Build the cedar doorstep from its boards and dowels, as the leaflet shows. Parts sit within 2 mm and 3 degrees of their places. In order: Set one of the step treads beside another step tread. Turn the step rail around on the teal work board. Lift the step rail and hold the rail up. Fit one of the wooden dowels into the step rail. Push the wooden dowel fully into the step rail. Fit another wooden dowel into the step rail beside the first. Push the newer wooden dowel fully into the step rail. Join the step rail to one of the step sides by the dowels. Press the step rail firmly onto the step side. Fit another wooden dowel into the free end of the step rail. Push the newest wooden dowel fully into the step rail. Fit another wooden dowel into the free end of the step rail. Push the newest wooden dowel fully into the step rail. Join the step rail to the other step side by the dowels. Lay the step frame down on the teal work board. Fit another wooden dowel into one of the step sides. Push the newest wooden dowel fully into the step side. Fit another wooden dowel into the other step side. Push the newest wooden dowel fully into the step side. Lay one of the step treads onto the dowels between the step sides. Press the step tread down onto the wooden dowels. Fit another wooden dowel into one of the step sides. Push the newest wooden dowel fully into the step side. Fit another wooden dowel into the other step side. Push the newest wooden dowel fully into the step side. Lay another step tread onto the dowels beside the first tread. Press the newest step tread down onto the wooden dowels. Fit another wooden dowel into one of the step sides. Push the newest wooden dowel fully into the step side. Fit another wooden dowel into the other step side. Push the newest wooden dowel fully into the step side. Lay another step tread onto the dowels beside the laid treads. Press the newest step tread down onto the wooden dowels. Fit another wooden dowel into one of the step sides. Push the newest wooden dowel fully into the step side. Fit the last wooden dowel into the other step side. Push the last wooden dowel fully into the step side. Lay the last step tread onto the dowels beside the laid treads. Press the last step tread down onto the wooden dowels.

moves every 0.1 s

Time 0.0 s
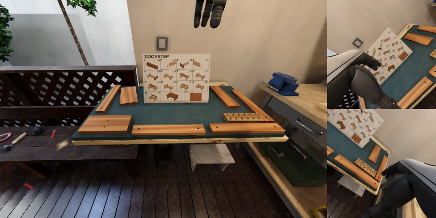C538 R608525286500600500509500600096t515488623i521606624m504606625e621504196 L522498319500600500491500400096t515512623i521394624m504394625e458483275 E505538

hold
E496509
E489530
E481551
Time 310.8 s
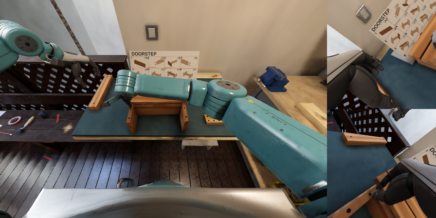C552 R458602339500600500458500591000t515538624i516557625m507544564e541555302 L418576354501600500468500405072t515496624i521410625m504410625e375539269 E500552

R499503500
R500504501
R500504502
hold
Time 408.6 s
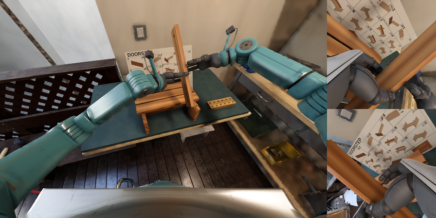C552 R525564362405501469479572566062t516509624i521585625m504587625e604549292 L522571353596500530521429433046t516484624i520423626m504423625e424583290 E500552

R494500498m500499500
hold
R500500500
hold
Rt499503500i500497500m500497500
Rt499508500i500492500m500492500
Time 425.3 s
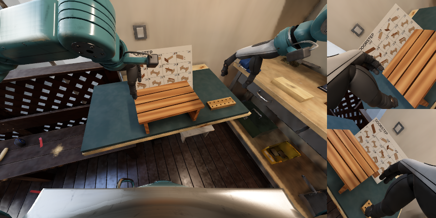C552 R566560334500600500447500585070t515504625i521589625m504590626e628519261 L477560323500600500504500400070t515496625i521411625m504411625e406525298 E500552

done
